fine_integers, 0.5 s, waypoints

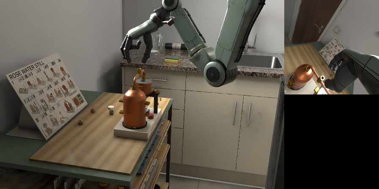R 503 -126 1166, 9 0 -100, 94 33 8, 42, tips 19 26 149, 31 87 150, 8 87 150, -13 49 79. Base. Camera 137 1228 1504, 23 -91 -33, -97 -25 1
50327,-12573,116604,17750,25042,738,4187,1945,2576,14868,3067,8665,15021,841,8682,14978,-1348,4891,7927,0,0,0

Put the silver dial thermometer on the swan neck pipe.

61730,-18557,102642,11301,28979,732,4590,1955,2422,14832,3065,8885,15018,839,8843,14962,-1348,4879,7871,-1,0,-4
